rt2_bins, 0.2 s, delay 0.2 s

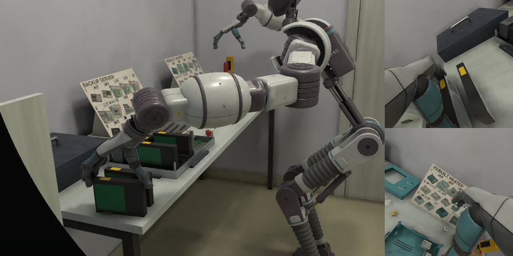R 591 -457 1094, 0 0 -100, 100 0 0, 119, tips 21 -28 143, 30 144 145, 6 145 145. L 447 994 871, 0 0 -100, -99 -14 -1, 119, tips 21 29 144, 30 -142 147, 6 -141 148. Base. Camera -144 1830 1325, 38 -88 -29, -92 -39 -4

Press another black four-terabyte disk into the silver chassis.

0 128 128 128 128 128 128 0 128 128 128 128 128 128 128 128 128 128 128 128 128 128 128 0 129 110 135 128 142 133 128 134 128 128 128 128
